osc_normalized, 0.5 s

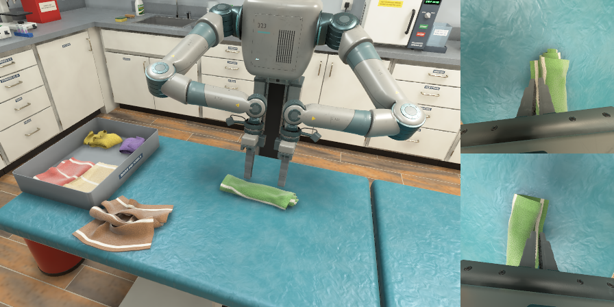R 504 15 47, 17 0 -98, -98 0 -17, 7. L 507 140 49, 17 0 -99, 99 0 17, 7. Base. Camera 1355 207 724, -79 -24 -56, -31 95 3

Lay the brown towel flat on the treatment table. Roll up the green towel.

[0.042, -0.015, -0.156, -0.001, 0.000, 0.007, 0.94, 0.037, -0.006, -0.155, 0.000, 0.000, 0.000, 0.94, 0.000, 0.000, 0.000]
